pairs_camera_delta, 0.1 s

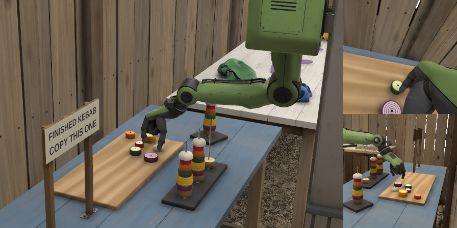R -63 91 1832, -18 96 20, -70 -27 67, 35, tips 15 12 124, 15 81 126, 6 44 74, -10 40 66. Base. Camera 802, 3 -94 -35

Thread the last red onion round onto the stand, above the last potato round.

position x=-1 y=+7 z=+3 rotation rx=+0.1 ry=-0.4 rz=-0.1 thumb thumb_x=+0 thumb_y=+0 thumb_z=+0 index index_x=+0 index_y=+0 index_z=+0 middle middle_x=+0 middle_y=+0 middle_z=+0 ring ring_x=+0 ring_y=+0 ring_z=+0 | base forward=+0 left=+0 turn_left=+0.0
